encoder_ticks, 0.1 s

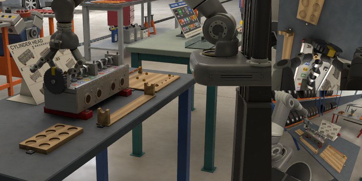R joints 14 36 20 91 -32 62 4, 670 -1 194, 5 -1 -100, 99 -16 5, 22, tips 0 -24 158, 30 123 158, 0 21 160, -30 125 157. Torso joints 807. Base. Camera 327 1646 614, 3 -96 -29, -100 -3 -1
2209,2461,2274,3081,1682,2749,2092,22,0,-24,158,30,123,158,0,21,160,-30,125,157,807,0,0,2048

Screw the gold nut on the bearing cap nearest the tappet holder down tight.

2208,2461,2273,3081,1683,2749,2094,14,0,-18,158,30,126,156,0,16,160,-30,125,157,807,0,0,2048
